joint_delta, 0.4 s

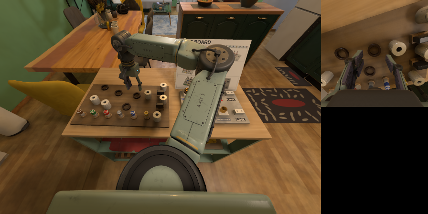R joints 33 107 -89 100 -73 88 -96, 706 161 94, 0 -1 -100, -29 -96 1, 60. Torso joints 597. Base. Head 1 53. Camera 230 1 537, 60 1 -80, 1 -100 0

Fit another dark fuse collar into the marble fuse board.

R501497497504496495502500 B500500500
